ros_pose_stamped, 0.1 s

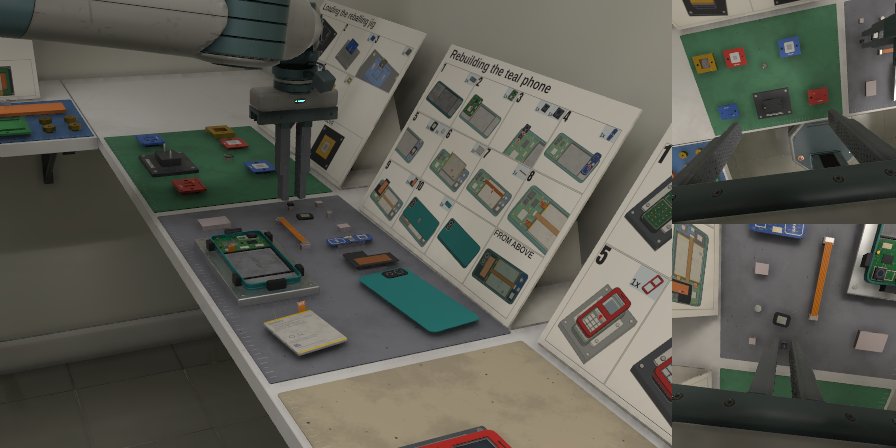R 671 13 856, 0 0 -100, -100 -2 0, 17. L 555 248 1073, 0 0 -100, 0 -100 0, 128. Base. Camera 229 -1166 1314, 38 85 -38, 92 -39 4
right_pose: {position: {x: 0.6710, y: 0.0126, z: 0.8563}, orientation: {x: 0.716, y: -0.698, z: 0.000, w: 0.001}}
right_gripper: {position: 0.0170}
left_pose: {position: {x: 0.5547, y: 0.2480, z: 1.0727}, orientation: {x: 1.000, y: 0.000, z: -0.001, w: 0.000}}
left_gripper: {position: 0.1280}
base: {forward: 0.0000, left: 0.0000, turn_left: 0.000}

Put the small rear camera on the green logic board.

right_pose: {position: {x: 0.6700, y: 0.0127, z: 0.8491}, orientation: {x: 0.718, y: -0.696, z: 0.000, w: 0.001}}
